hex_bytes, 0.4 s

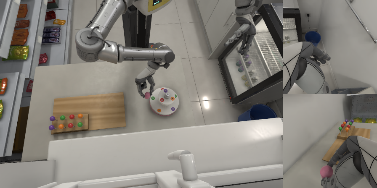R 45 790 301, 18 76 -63, -96 0 -28, 14, tips 15 28 134, 17 66 135, 7 48 68, -11 46 61. L 463 610 469, -35 66 -67, -90 -44 4, 104, tips 9 10 133, 25 -112 135, 6 -113 135, -11 -113 131. Base. Camera 950, 2 93 36, 100 -2 0

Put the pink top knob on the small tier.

94D3E57B283A7F77B0FFF8008008008008008008008008008008008008007FB7FF800800800000800800800800800800800800800800800800800800800
